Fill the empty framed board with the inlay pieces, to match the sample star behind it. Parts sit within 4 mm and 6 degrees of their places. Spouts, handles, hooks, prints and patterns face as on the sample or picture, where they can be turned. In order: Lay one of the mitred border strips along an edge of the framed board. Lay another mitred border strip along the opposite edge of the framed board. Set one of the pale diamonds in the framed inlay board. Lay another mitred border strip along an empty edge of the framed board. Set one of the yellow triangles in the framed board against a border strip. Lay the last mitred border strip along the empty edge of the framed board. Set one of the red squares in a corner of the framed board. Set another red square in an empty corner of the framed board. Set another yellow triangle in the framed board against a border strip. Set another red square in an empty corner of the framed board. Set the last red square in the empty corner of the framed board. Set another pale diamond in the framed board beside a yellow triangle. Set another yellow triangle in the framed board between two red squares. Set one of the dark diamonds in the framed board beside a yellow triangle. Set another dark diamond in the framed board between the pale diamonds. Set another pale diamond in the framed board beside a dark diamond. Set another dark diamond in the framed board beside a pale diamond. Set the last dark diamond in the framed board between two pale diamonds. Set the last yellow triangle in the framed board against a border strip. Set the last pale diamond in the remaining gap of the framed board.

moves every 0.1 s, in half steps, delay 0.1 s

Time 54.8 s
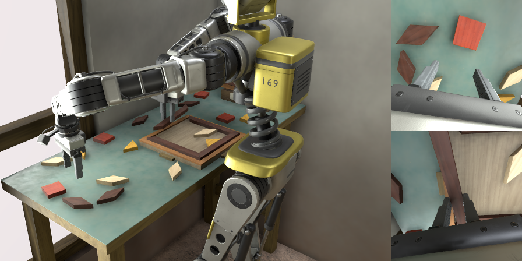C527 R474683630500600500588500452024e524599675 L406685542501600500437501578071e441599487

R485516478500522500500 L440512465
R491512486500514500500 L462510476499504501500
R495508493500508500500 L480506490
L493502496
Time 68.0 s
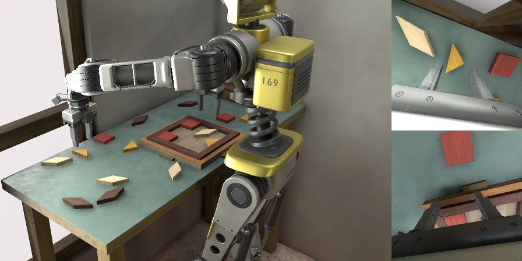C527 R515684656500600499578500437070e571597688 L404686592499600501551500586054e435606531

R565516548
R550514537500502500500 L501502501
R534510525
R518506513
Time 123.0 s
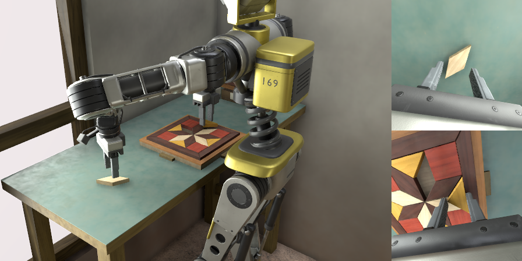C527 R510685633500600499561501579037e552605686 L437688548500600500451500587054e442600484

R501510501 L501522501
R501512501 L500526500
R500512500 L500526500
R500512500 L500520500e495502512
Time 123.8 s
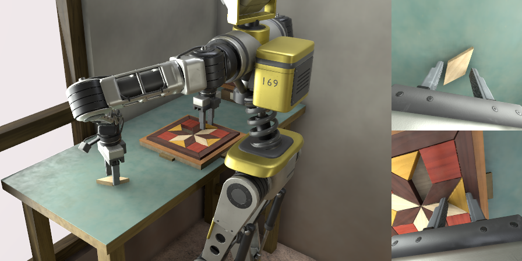C527 R511689633500600500561500579037e551607686 L437695549500600500451500587054e441602487

L500500500
hold
R500500500500500500510 L500500500500500500460
R500500500500500500509 L500500500500500500460
L500500500500500500460
L500500500500500500490
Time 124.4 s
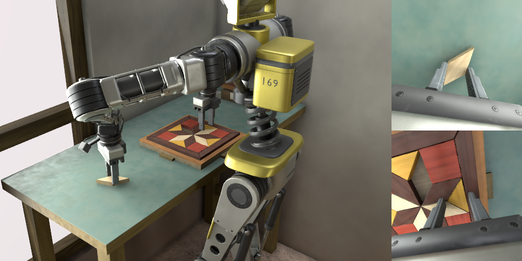C527 R511689633500600500561500579046e551607686 L437695549500600500451500587038e441602487

R500498500 L500498500500500500490
R500492500 L500488500500500500490
R501486501 L502474504500502500500
R506478508 L512458516500506500500
R509474517 L523446531500514500500
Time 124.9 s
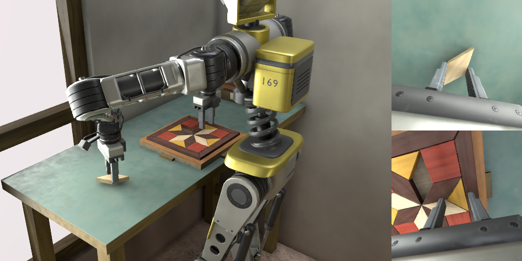C527 R511688633500600500561500579046e552606686 L437692549500600500452500587038e441601486

R516476528 L538450553500522500500
R521482533 L550460573500530500500
R526488540 L558478582499534501500
R528490544 L561492588500536500500e472500602
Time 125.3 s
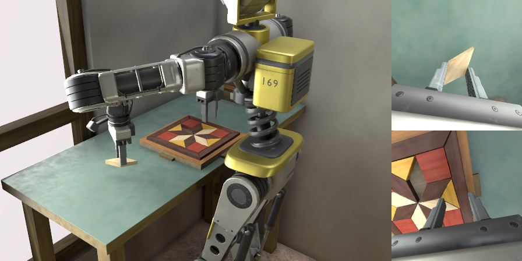C527 R514683638500600500561500579046e560603688 L445682559500600500466500594038e438599493

R528490544 L564500590500538500500
R528490544 L561500590500538500500
R528490544 L562500589501538499500
R528490544 L562500589501536499500
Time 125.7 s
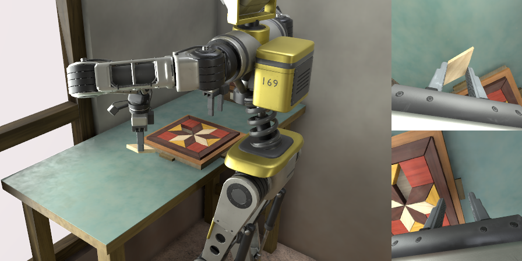C527 R520681648500600500561500579046e574599688 L458681579499600500493500600038e433600516

R528490544 L562500589500536500500
R526490543 L564500590500538500500
R525490538 L562500589500538500500
R521492533 L562502589501538499500
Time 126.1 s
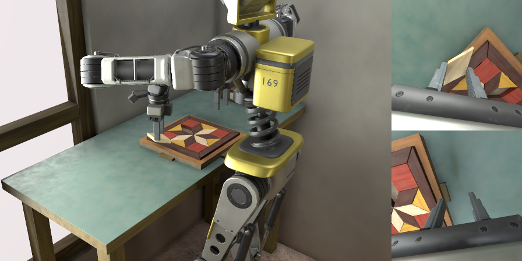C527 R526678657500600500561500579046e587597686 L471681598500600500520501598038e436603540

R515494525 L562506589501536499500
R509498517 L561510588501536501500
L555512579501534501500
L549514568501528499500
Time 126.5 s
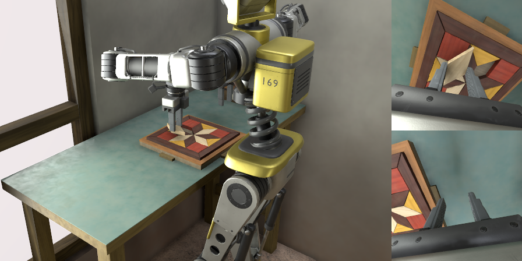C527 R529677662500600500561500579046e593597683 L485682617499600500546501589038e446606560

L535512548501520499500
L520508529501512501500
L508504512501506501500
hold
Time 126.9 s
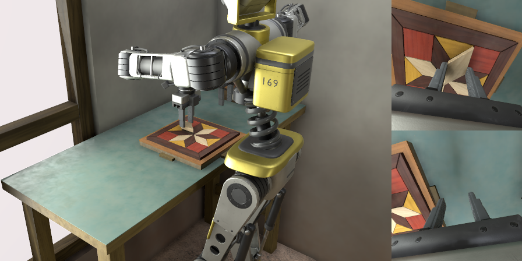C527 R529677663500600500561500579046e593597683 L492685628500600500559500580038e455609570

hold
L499504501
L499506501
L500510500
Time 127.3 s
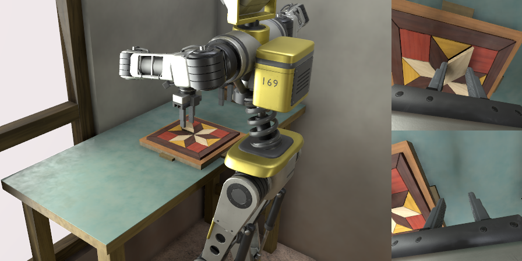C527 R529677663500600500561500579046e593597683 L493685629499600500561500579038e455609571

R500498500 L500512500
L500514500
L500512500
L499510499
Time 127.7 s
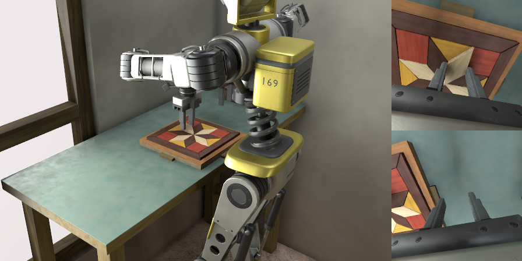C527 R529677663500600500561500579046e594597683 L492688629499600500561500579038e456610571

L499508499
hold
hold
hold
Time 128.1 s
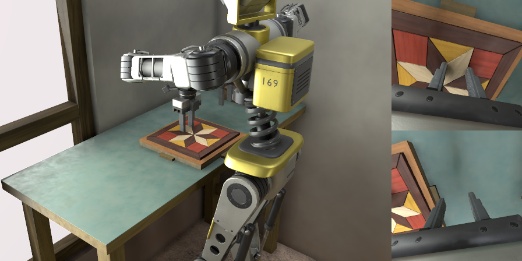C527 R529677663500600500561500579046e594597683 L492690629499600500561500579038e456611571

L503500500499500499510
L501500499499500499508
L500500500
hold
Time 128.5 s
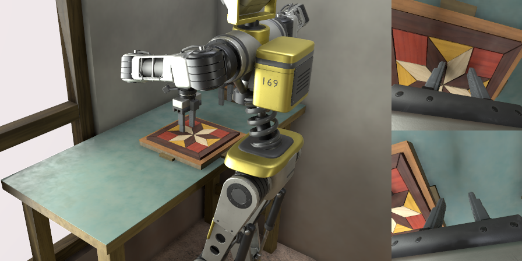C527 R529677663500600500561500579046e594597683 L493690629500600500561500579046e456611571

L500496500
L500488500
L495476493
L488464481
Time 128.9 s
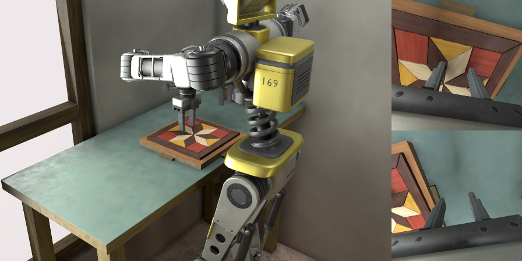C527 R529677663500600500561500579046e594597683 L492688629500600500561500579046e456611571

L476456464
L466454448
L459454435
L454454429
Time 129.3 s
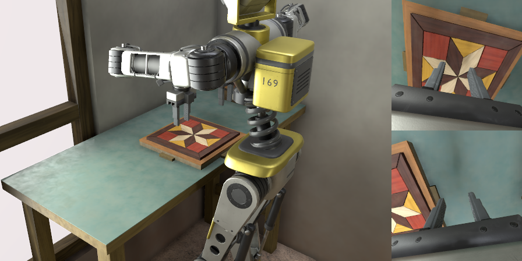C527 R529677663500600500561500579046e594597683 L488680622500600500561500579046e449605564

L454454426
L454452426e459458423
L454452426e463458418
R500500500 L453454427e470464411
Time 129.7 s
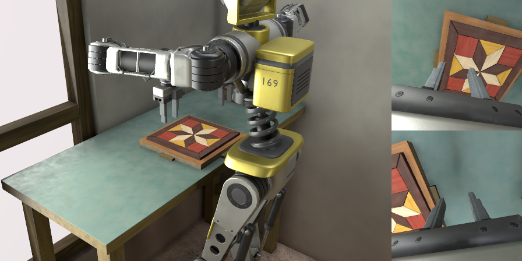C527 R529677663500600500561500579046e594597683 L478669606500600500561500579046e439596548

L456458430e479470416
L460462437
L469468451
L480480468
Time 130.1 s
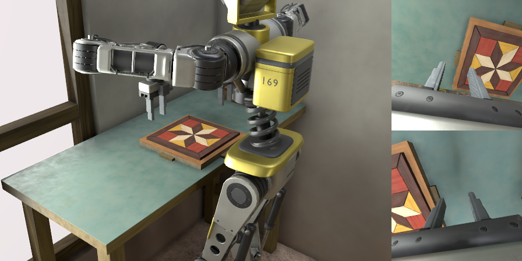C527 R529677662500600500561500579046e593596683 L468659589500600500561500579046e434590529

L489488485
hold
hold
L500502500
hold
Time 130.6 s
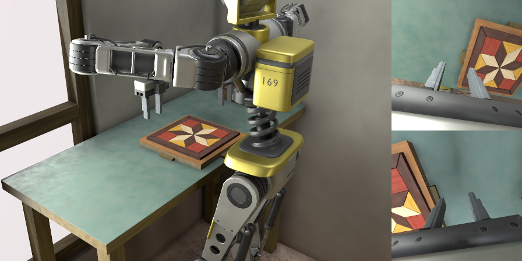C527 R529677663500600500561500579046e593596683 L466657586500600500561500579046e433588524

hold
hold
hold
hold
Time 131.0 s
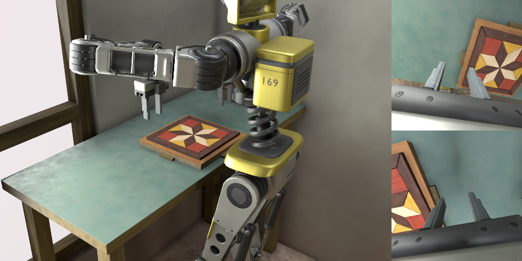C527 R529677663500600500561500579046e593596683 L466657586500600500561500579046e433588524

hold
hold
hold
hold
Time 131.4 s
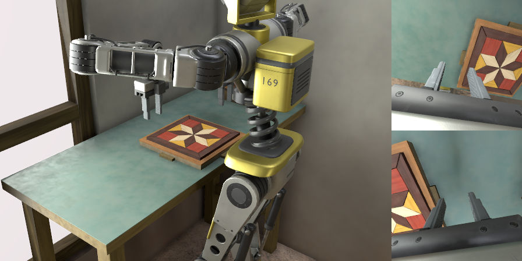C527 R529677663500600500561500579046e593596683 L466657586500600500561500579046e433588524

done
